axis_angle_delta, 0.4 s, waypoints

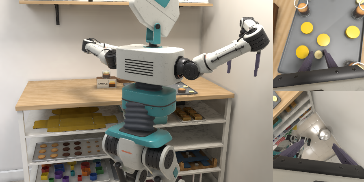R 340 -399 234, 0 0 -100, 0 -100 0, 128. L 458 292 23, 31 -14 -94, -40 -92 1, 47. Base. Camera -1274 -777 560, 81 53 -27, 55 -84 1

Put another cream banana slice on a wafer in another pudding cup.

left position: 0.3 -0.1 0.9; gripper: 3.3
base: 0.0 0.0 0.0
